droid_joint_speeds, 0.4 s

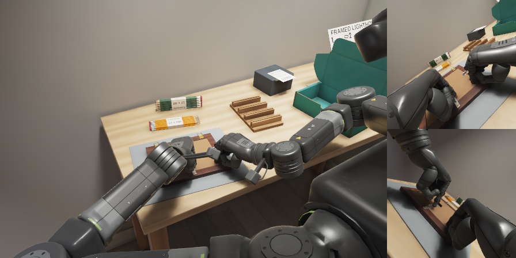R joints 78 25 -99 124 -5 -81 96, 474 34 25, 51 22 -83, 81 21 55, 0, tips 21 44 80, 18 45 123, 7 44 75, -10 40 66, -22 39 60. L joints 77 58 -81 121 48 -39 52, 488 107 36, 13 -34 -93, -85 45 -28, 0, tips 21 -44 80, 17 -49 125, 6 -44 74, -10 -40 66, -23 -39 60. Torso joints 210. Base. Camera -43 396 608, 70 -39 -60, -50 -87 -2

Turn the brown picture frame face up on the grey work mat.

[0.10, -0.01, 0.18, 0.00, 0.31, -0.11, 0.03, 1.00, 0.000, 0.000, 0.000, -0.006, 0.011, 0.007, 0.000, 0.000, 0.000, 0.000, 0.000, 0.000, 0.000, 0.000, 0.000, 0.09, -0.04, 0.05, -0.17, 0.17, -0.21, 0.15, 1.00, 0.000, 0.000, 0.000, 0.001, 0.004, 0.000, 0.000, 0.000, 0.000, 0.000, 0.000, 0.000, 0.000, 0.000, 0.000, 0.004, 0.000, 0.000, 0.000]
